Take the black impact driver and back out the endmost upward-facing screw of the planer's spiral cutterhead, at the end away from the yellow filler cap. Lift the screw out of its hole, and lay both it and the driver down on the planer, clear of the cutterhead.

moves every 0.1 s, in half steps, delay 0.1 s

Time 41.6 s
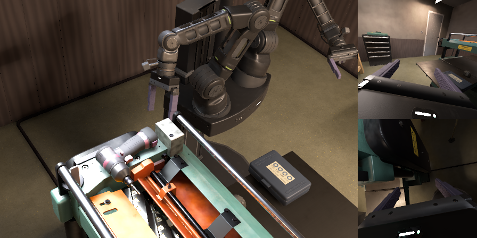C545 R505808564494590457438530572110e586736626 L702803632517514402402515485110e633733714

hold
R500494498 L500494500e500494500
R500480498e500480500 L500480500e500480500
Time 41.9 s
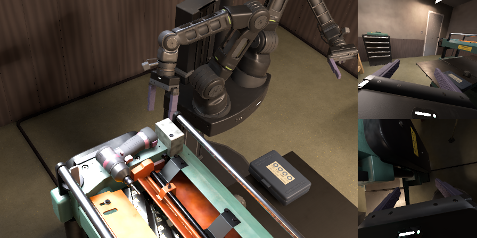C545 R505808564494590457438530572110e586736626 L702803632517514402402515485110e633733714

R498464500e500466500 L498464498e498466502
R498456500e500458500 L498454498e497460503
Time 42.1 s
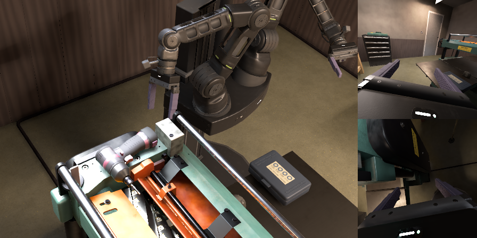C545 R505805564494590457438530572110e586735626 L702800633517514402402515485110e632732714

R498458500e500458500 L498456500e498458500
R500470498e498462500 L500468500e505462495
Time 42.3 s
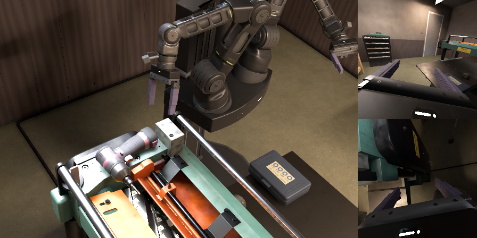C545 R505800564494590457438530572110e586730626 L702795633517514402402515485110e632727715

R500486498e498478500 L500484498e507478494
Le502494498
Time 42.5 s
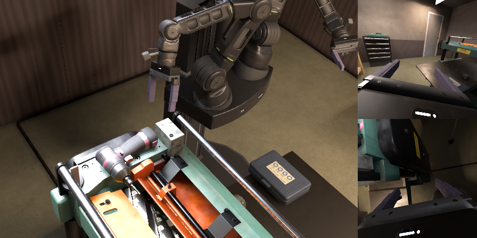C545 R505797564494590457438530572110e586726626 L702792633517514402402515485110e632723714

hold
hold
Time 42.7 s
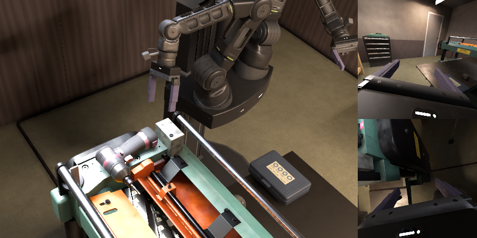C545 R505797564494590457438530572110e585725626 L702792632517514402402515485110e633722714

hold
hold
R491490486495498505500
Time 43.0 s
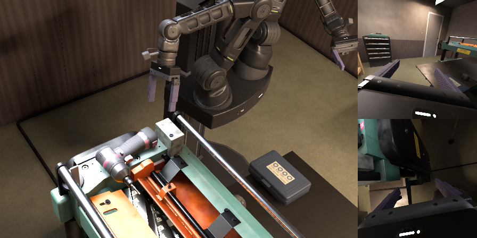C545 R505797564494590457438530572110e586725626 L702792632517514402402515485110e633722714

R471464453484494518500e499500504
R447422411469490536500e499502506
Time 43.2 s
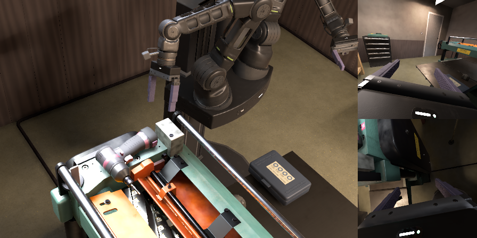C545 R504796563493589455437531571110e585725627 L702792632517514402402515485110e633722714

R433378382456488551500e499504513
R433340374448488559500e500504516
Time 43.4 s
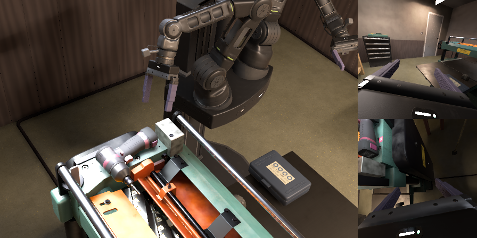C545 R499789554484582446431530566110e585725627 L702792633517514402402515485110e633722714

R442322388448494561500e499504521
R457330415453500554500e500506520
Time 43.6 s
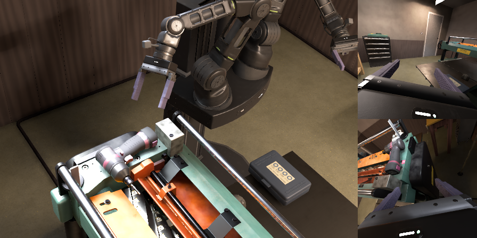C545 R491772540471566431422525557110e585725628 L702792632517514402402515485110e633722714

R474366446464504539500e500506518
R484420475478504521500e499504515
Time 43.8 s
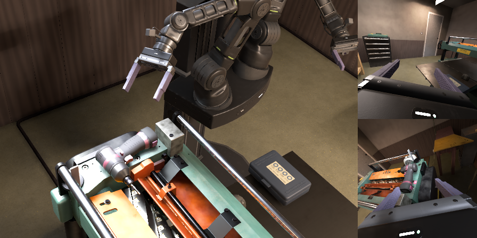C545 R487753530460546421417518553110e585726629 L702792632517514402402515485110e633722714

R494468491490502508500
R498492498
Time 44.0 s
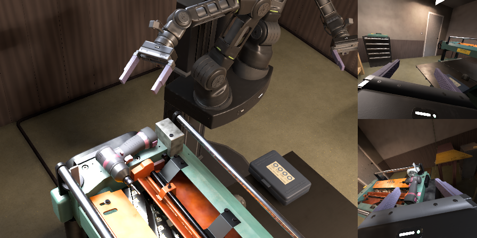C545 R485744527455536418416515553110e585726630 L702792632517514402402515485110e633722714

hold
hold
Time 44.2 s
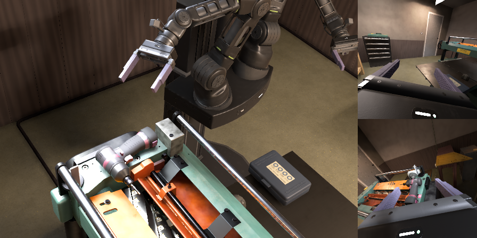C545 R485743527454534418416515553110e585726631 L702792632517514402402515485110e633722714

R498498498
R495492495498500502500
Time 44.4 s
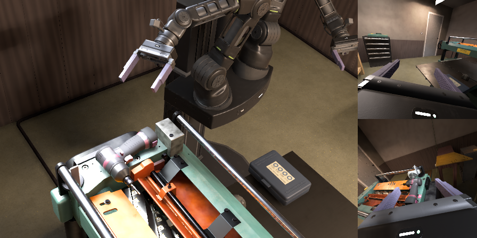C545 R485743527454534418416515553110e584726631 L702792632517514402402515485110e633722714

R488478484494500508500
R477458472488502511500e478488495
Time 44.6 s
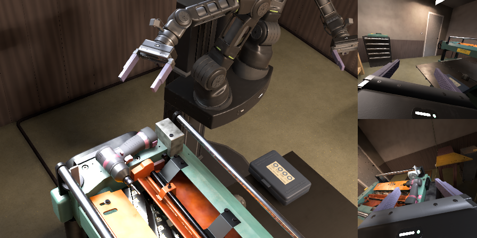C545 R484742526454533418416515553110e584726631 L702792632517514402402515485110e633722714

R465440461485506514500e474482485
R457428454482510518500e460478486
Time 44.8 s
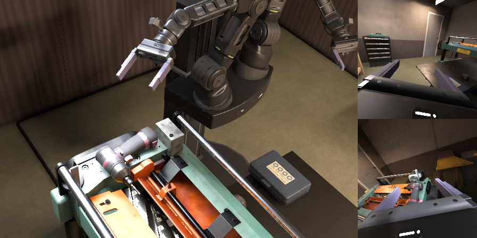C545 R482738524452528417416514553110e582725631 L702792633517514402402515485110e633722714

R448422452480514519500e450476489
R441426454481522515500e441476484
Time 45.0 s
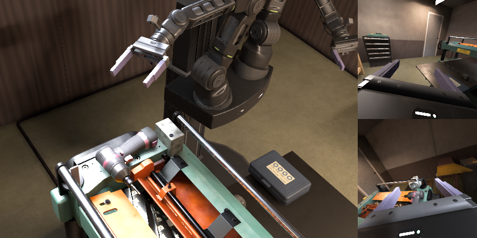C545 R478730518448519417417511555110e578722629 L702792632517514402402515485110e633722714

R437444457486528509500e434476480
R438468461493530504500e429476477
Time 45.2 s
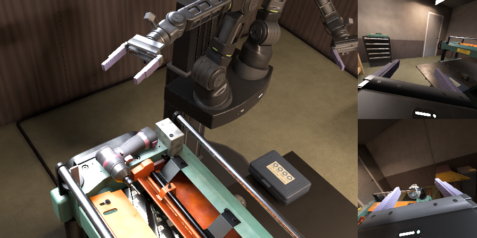C545 R471722513441510420421511560110e572719626 L702792632517514402402515485110e633722714

R445500463501532494500
R459542462515530482500e426484463
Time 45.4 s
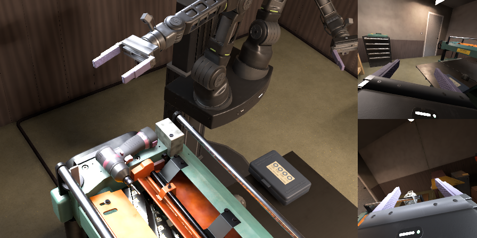C545 R464718509432506427428512568110e565717623 L702792632517514402402515485110e633722714

R483572461523526474500e440490452
R512600461532518468500e445494449
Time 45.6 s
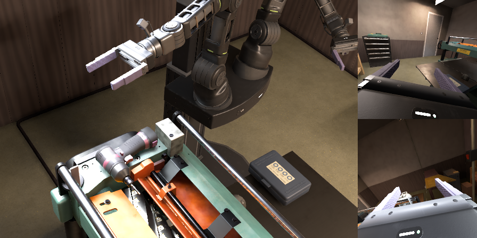C545 R459722505425515436437513577110e556715620 L702792632517514402402515485110e633722714

R538618461539508463500e450496450
R562620466543500462500e454498451
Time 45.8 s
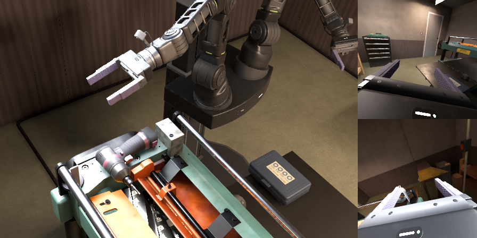C545 R460733501423531444444510582110e550714614 L702792632517514402402515485110e633722714

R580612472543492462500e463502455
R585596479539488465500e470504459
